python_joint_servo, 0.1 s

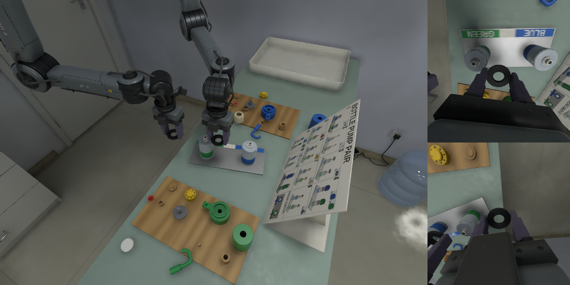R joints -14 11 -34 105 -18 -87 124, 261 -64 142, 0 0 -100, -94 -35 0, 51. L joints 9 -2 -27 78 -35 -86 -10, 408 24 143, 0 0 -100, 95 32 0, 49. Torso joints 689. Base. Camera 766 -353 724, -46 46 -76, 73 68 -4
right.servo_j([-0.236, 0.185, -0.601, 1.824, -0.317, -1.522, 2.157])
right.gripper.move(0.051)
left.servo_j([0.151, -0.039, -0.467, 1.369, -0.604, -1.509, -0.173])
left.gripper.move(0.049)
torso.move(0.689)
base.move(0.000, 0.000, 0.000)

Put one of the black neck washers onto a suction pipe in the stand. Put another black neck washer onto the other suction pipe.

right.servo_j([-0.228, 0.180, -0.603, 1.818, -0.317, -1.523, 2.157])
right.gripper.move(0.030)
left.servo_j([0.155, -0.038, -0.461, 1.369, -0.606, -1.510, -0.177])
left.gripper.move(0.030)
base.move(0.010, 0.008, 0.000)
